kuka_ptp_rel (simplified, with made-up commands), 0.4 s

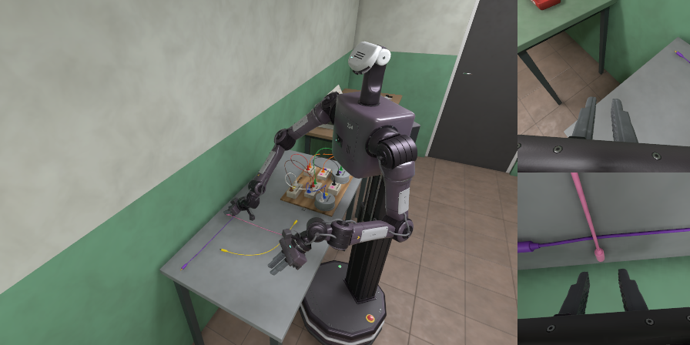R joints 46 25 -92 53 -8 -61 -52, 615 -304 46, 56 -56 -62, 71 71 0, 36. L joints -10 10 17 119 -37 -58 32, 526 304 270, 73 1 -68, 0 -100 -1, 19. Torso joints 910. Base. Camera 691 915 1095, -17 -81 -56, -97 24 -4

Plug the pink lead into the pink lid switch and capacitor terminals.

R: PTP_REL {A1 -0.25, A2 -1.29, A3 -1.80, A4 -3.65, A5 1.69, A6 2.93, A7 -0.09}
